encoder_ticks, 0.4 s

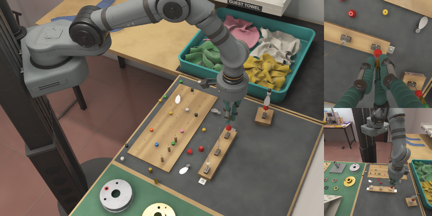R joints 26 5 62 82 -11 42 -52, 580 -287 924, 0 0 -100, -19 98 0, 12. Torso joints 905. Base. Camera 185 -996 1908, 14 64 -75, 95 -31 -9
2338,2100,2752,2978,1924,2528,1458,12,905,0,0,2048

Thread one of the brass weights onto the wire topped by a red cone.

2338,2102,2809,2954,1934,2488,1466,7,905,0,0,2048
